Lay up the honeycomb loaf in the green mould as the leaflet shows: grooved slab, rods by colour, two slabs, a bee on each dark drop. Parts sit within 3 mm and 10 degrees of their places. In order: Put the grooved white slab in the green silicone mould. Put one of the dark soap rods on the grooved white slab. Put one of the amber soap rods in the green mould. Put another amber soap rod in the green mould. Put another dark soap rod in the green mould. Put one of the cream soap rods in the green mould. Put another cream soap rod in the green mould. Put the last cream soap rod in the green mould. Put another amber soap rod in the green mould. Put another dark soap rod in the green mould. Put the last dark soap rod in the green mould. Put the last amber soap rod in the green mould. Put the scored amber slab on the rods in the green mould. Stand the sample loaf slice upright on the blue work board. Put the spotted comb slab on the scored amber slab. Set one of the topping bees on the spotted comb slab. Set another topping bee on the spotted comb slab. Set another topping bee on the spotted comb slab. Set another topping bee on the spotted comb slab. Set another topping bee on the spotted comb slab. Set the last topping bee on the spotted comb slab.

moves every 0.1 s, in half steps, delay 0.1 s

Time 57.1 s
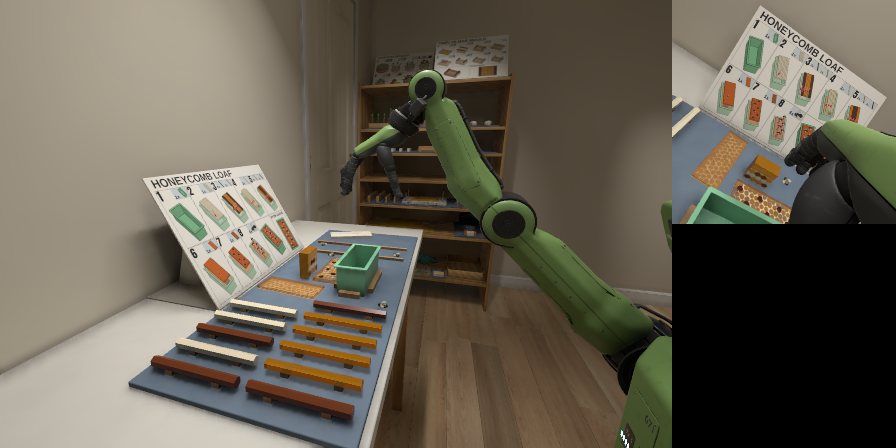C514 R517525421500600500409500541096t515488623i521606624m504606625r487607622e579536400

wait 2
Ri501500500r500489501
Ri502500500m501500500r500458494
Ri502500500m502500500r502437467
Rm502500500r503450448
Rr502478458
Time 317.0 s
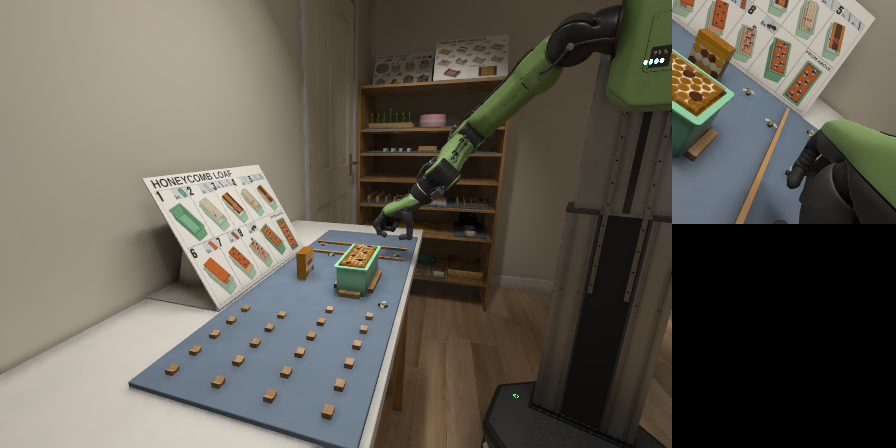C514 R539567469493600506406491534019t517522606i517570607m506544574r490540566e604497515

hold
Ri500498500
Rt500503499i500496499m500500498r500500499
Rt500501500i500501500m500500501r500500501
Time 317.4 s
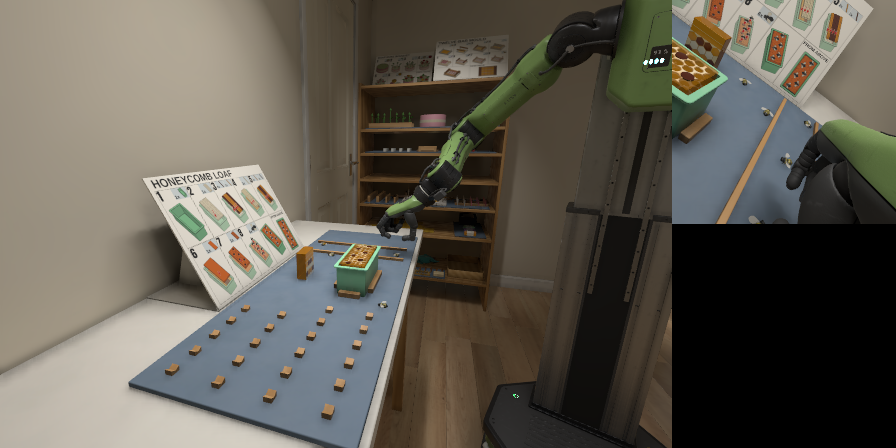C514 R541569471494600505406492534017t517524606i517568607m506544574r490540566e605495519

R502500500i500501500m500500501
R502502500498500500500m500500501r500500501
R502514500498500498500
R500528500499500496500
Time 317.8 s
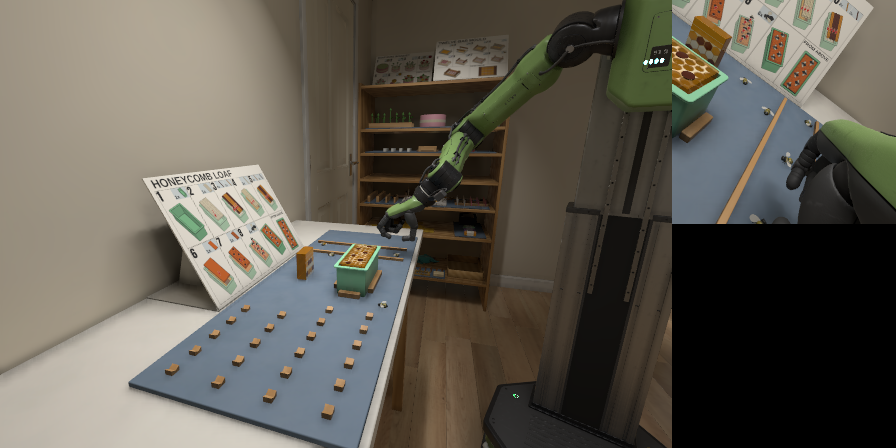C514 R542569471494600505406493534016t517525606i517569607m506543574r490540567e605495519

R500538500497500494500
R500538500497500496500
R500532500497500496500
R502526500499500496500
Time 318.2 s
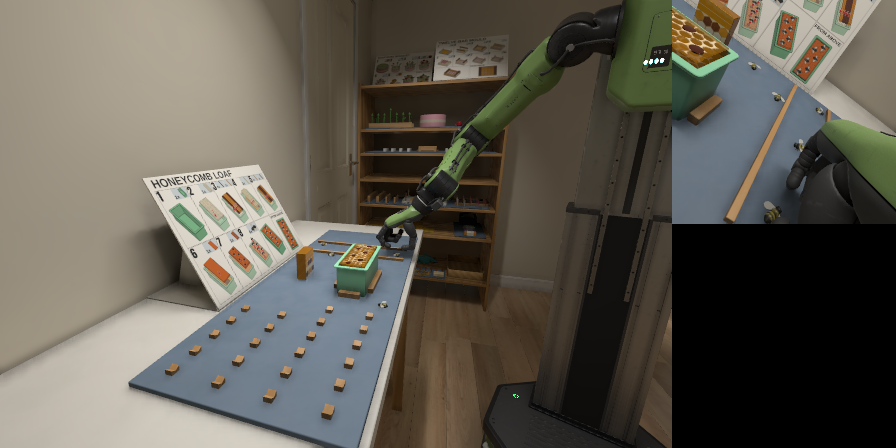C514 R542577471498600503406497534016t517525606i517569607m506543574r490540567e608499516

R500520500
R500516500498500498500
R500508500
hold
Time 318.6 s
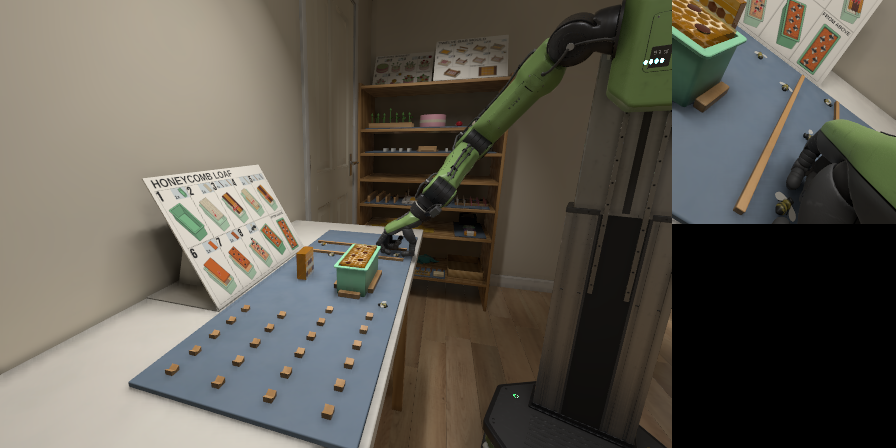C514 R542581471500600502406499535016t517525606i517569607m506543574r490540567e609502514

hold
R500500500t501505500i500496500
R500502500
Ri501496500
Rt500502500i500496500
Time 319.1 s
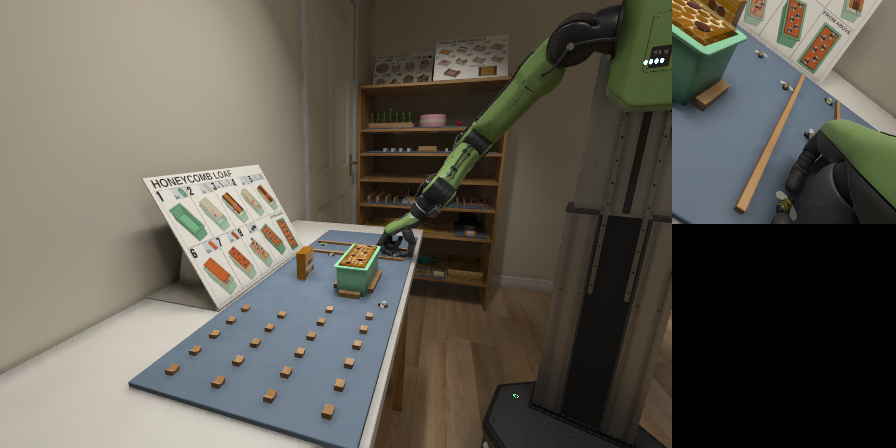C514 R542582471500600502406499534010t517529606i518565607m506543574r490540567e609502514

Ri500496500
Rt500502500i500496500
Rt500503500i500496500
Rt500503500i500496500
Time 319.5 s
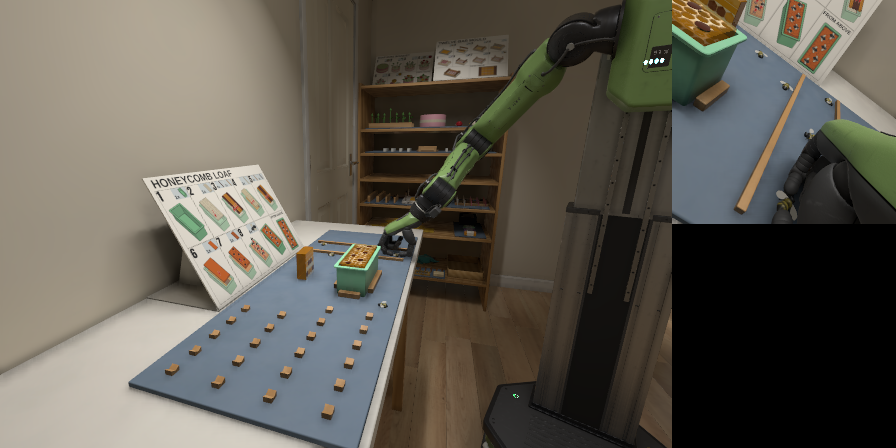C514 R542582471500600502406499535006t517531606i518561607m506543574r490540567e609502514

Rt501500500i500500501
Rt500501499i500498499m500500499r500500498
Rm500500497r500500497
Rt500502499i501497499r500500497
Rm500500497r500500497
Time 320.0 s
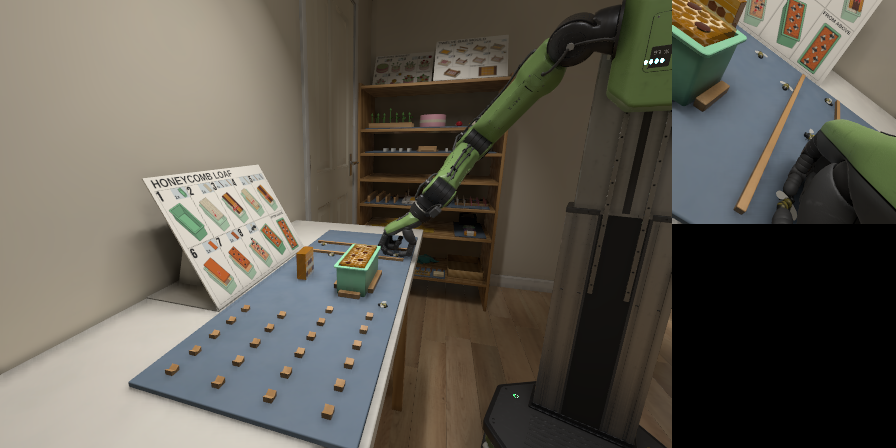C514 R542582471500600502406499534005t518532606i518561608m506543573r490540565e609502514

Rm500500497
Ri500497499r500501498
hold
hold
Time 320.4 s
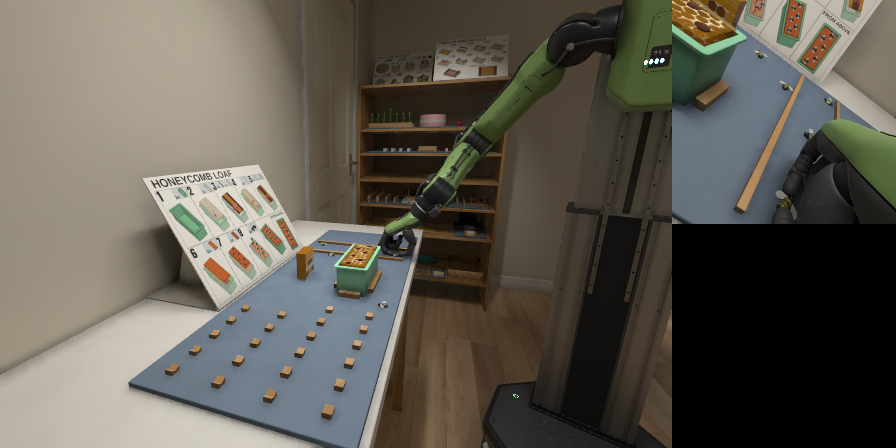C514 R542581471500600502406499535005t518532606i518561608m506543569r490541562e609502514

R500484500502500502500
R502466502501498504500
R513452508503492504500
R530446516505486505500
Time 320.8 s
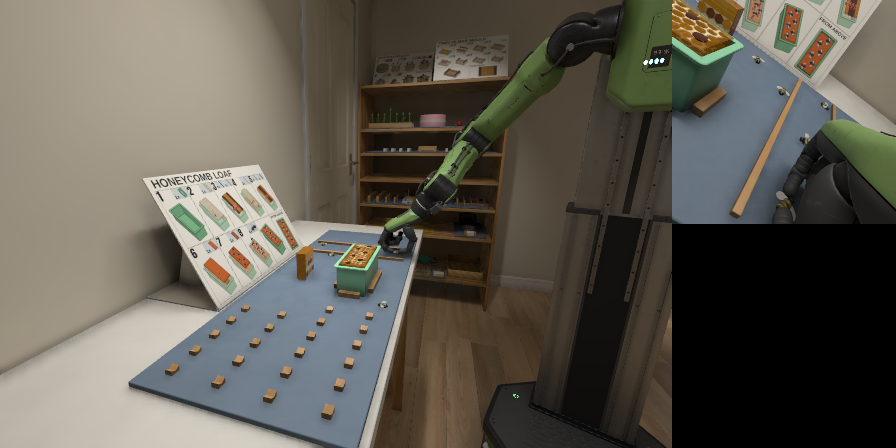C514 R542578471498600503406497534005t518532606i518561608m506543569r490541561e608500516

R545438524506476503500
R553434525506468499500
R554442517507466495500
R549456508507468491500
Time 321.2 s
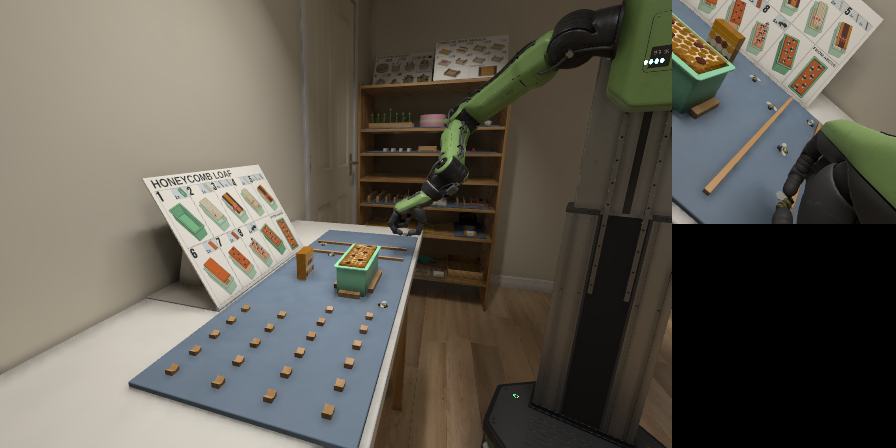C514 R550565476495600506402494518005t518532606i518561608m506543569r490541561e601480528

R540472501507476491500
R531484498507484491500
R518492500505492495500e473470487
hold
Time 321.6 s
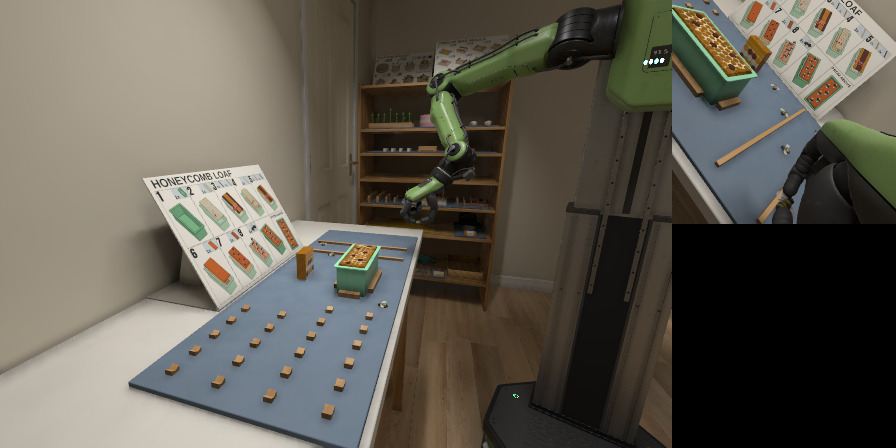C514 R558558477499599511400499499005t518532606i518561608m506543569r490541561e585458525

R503500504
hold
hold
B501500499
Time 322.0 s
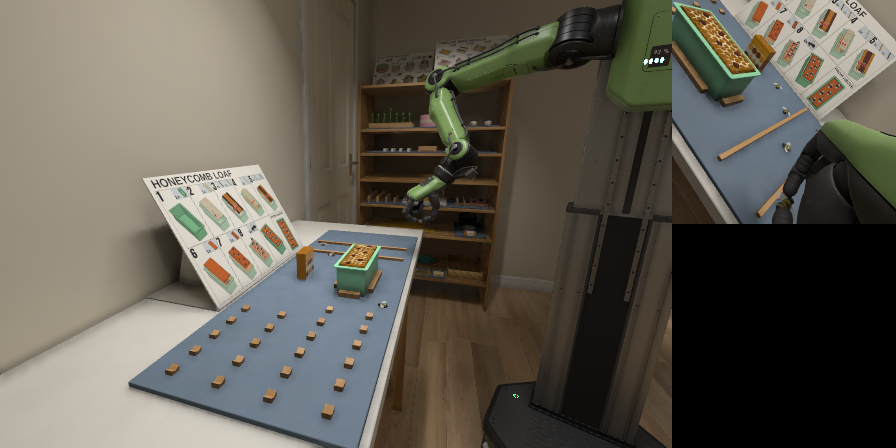C514 R559557477500599511400500498005t518532606i518561608m506543569r490541561e584457524

B507500493
B518500480
B531499464
Ri501496498r500500499 B542498450
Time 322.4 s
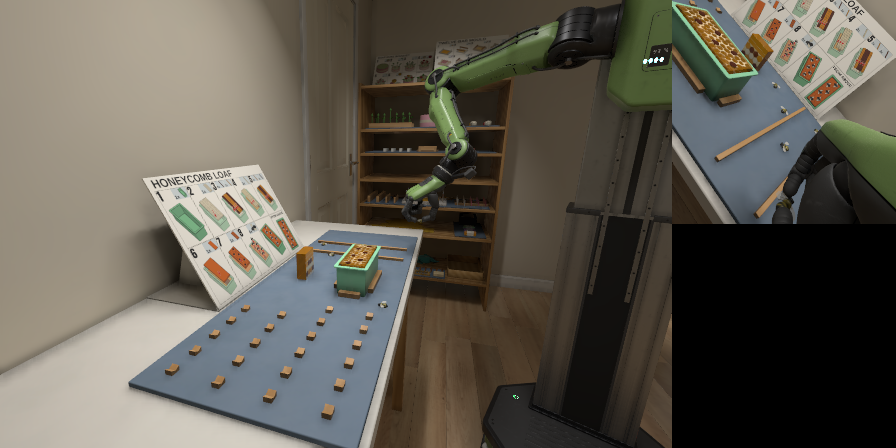C514 R558557478500599511400500501005t518532606i518561608m506543569r490541561e584457524

R496502498 B552497440
B559496434
B564496429
B565496428
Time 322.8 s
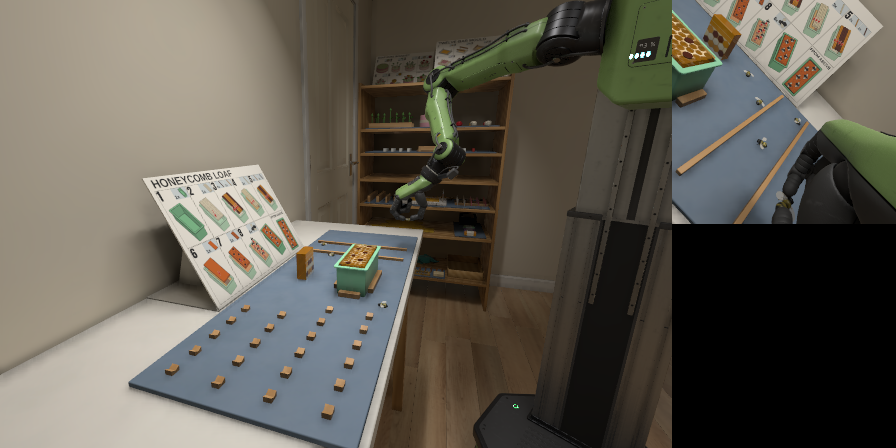C514 R550557484502599511402500518005t518532606i518560608m506543569r490541560e583456525

B564496428
B560496432
B553497440
R502500502 B543498451
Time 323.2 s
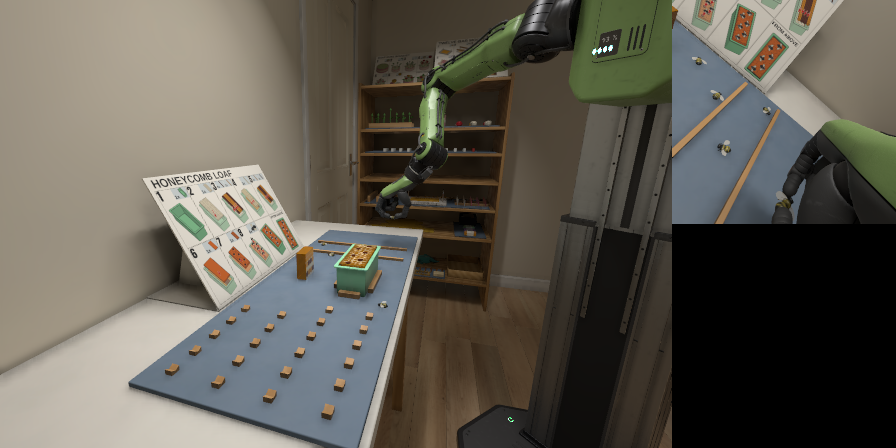C514 R541558492505599511408500538005t518532606i518560608m506543569r490541560e582456526

B533498463
B521499477
R502498498
B500499507
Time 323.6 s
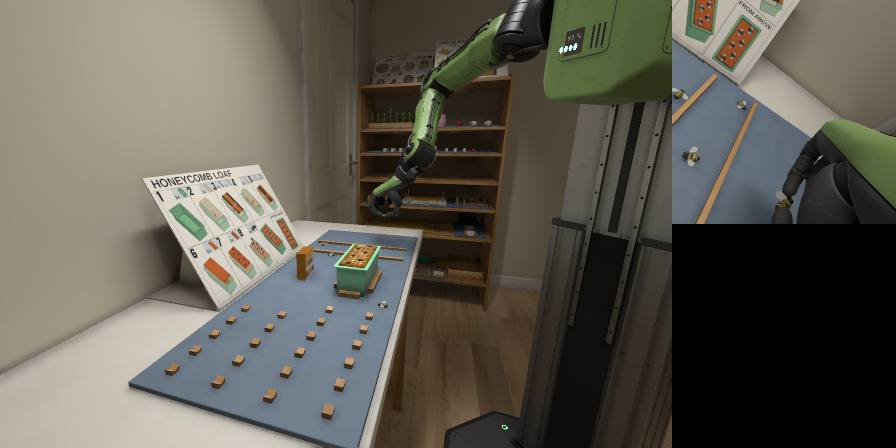C514 R537558498506599510413500549005t518532606i518560608m506543569r490541560e582456526

B499499519
B500499531
R494500497 B500499543
B500499553
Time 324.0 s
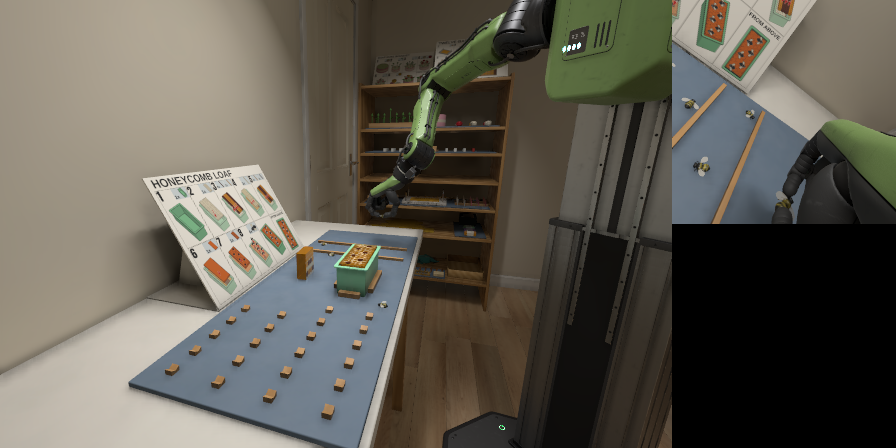C514 R533557493505599510410500544005t518532606i518560608m506543569r490541560e577457524

R498500498500498500500 B500499562
B500499569
B500499574
R500500498 B500499578
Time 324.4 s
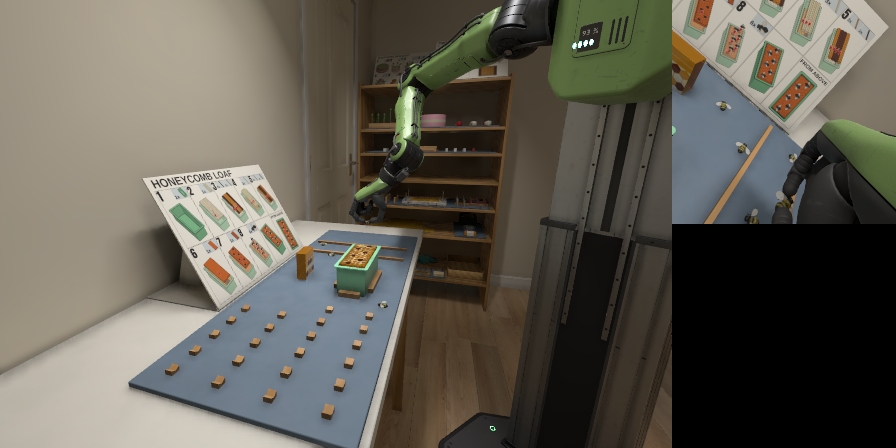C514 R520558474503599511404500527005t518532606i518560608m506543569r490541560e558457512

B500499579
B501499578
B501499575
B501499570
